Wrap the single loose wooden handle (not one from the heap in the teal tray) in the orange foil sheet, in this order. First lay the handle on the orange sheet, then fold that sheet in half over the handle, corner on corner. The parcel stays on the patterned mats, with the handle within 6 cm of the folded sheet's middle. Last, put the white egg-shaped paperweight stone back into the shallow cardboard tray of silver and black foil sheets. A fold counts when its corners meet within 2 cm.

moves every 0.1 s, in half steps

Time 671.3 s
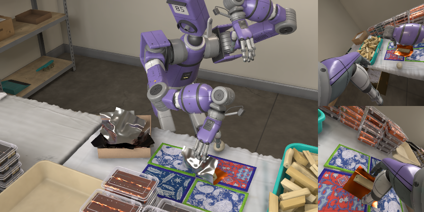C531 R545725545510599511431515429077t514501625i521593625m504593625r487593622e498695599 L580662630500600500465500594096t515512623i521394624m504394625r487393622e638643673

R532544532505500497500e502514503
R531548530507500495500e501508502
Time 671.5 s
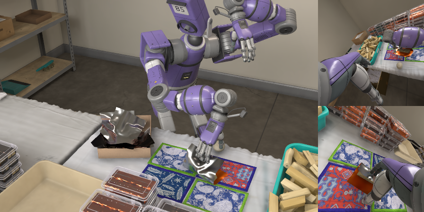C531 R549730549512599512432517429077t514501625i521593625m504593625r487593622e498697600 L580662629500600500465500594096t515512623i521394624m504394625r487393622e638643673

R527546528505500494500e497504500
R523546526504500495500e494502499
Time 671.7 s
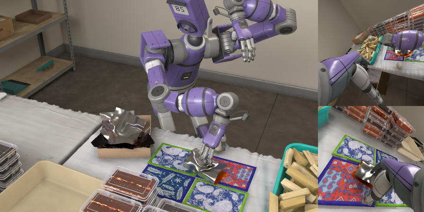C531 R551734551513598514432519429077t514501625i521593625m504593625r487593622e498698600 L580662629500600500465500594096t515512623i521394624m504394625r487393622e638643673

R517540517503500498500e498504501
R511530512503500498500
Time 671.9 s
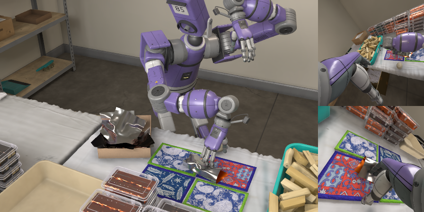C531 R554740554514598515432521430077t514501625i521593625m504593625r487593622e498698600 L580662630500600500465500594096t515512623i521394624m504394625r487393622e638643673

R507516507
R502504503
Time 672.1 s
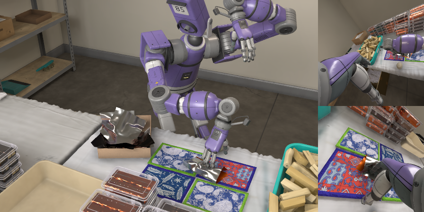C531 R555742555515597516432522430077t514501625i521593625m504593625r487593622e498699600 L580662629500600500465500594096t515512623i521394624m504394625r487393622e638643673

R500484500e498482497
R502466499e498464494
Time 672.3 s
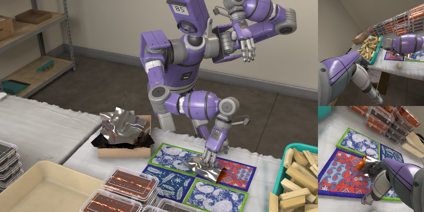C531 R555741555515597516432522430077t514501625i521593625m504593625r487593622e498698600 L580662629500600500465500594096t515512623i521394624m504394625r487393622e638643673

R509450492e505446494
R517450486e522452497
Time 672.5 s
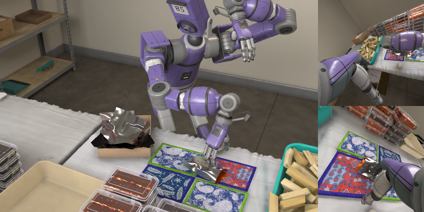C531 R556735554515597516432522430077t514501625i521593625m504593625r487593622e499692599 L580662630500600500465500594096t515512623i521394624m504394625r487393622e638643673

R529466475502500499500e541466503
R536488468
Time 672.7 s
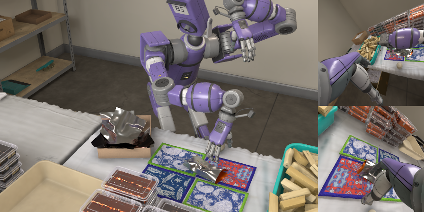C531 R559731552516597517432523430077t514501625i521593625m504593625r487593622e503688599 L580662630500600500465500594096t515512623i521394624m504394625r487393622e638643673

R534498469
R526500477499500498500
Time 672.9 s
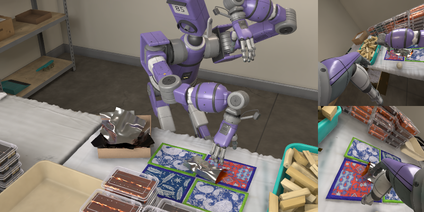C531 R562731548516597518432523430077t514501625i521593625m504593625r487593622e510687600 L580662629500600500465500594096t515512623i521394624m504394625r487393622e638643673

R514500488
hold
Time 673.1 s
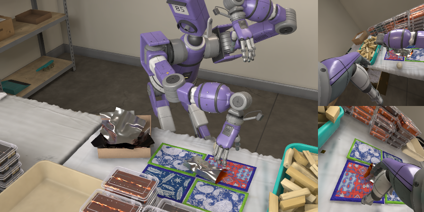C531 R564731547516597517432524430077t514501625i521593625m504593625r487593622e512686601 L580662630500600500465500594096t515512623i521394624m504394625r487393622e638643673

R502500499500500500500
hold
